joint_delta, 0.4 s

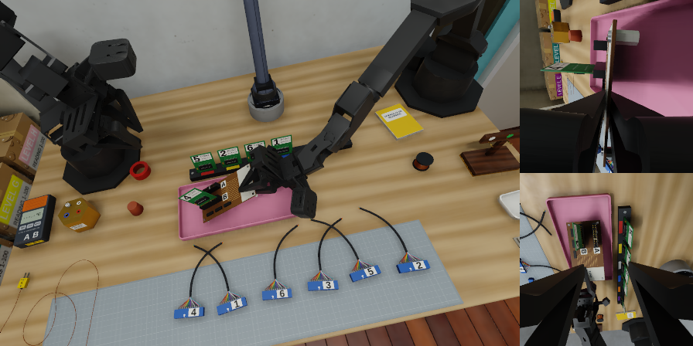R joints 40 -25 116 17 78 -52, 228 -253 231, -3 35 -94, -100 0 3, 36. L joints 60 32 93 94 25 -20, 288 -100 73, 1 -86 -50, 0 50 -86, 1. Camera 576 -63 573, -54 1 -84, 18 98 -11

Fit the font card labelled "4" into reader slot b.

L500500500498500500539
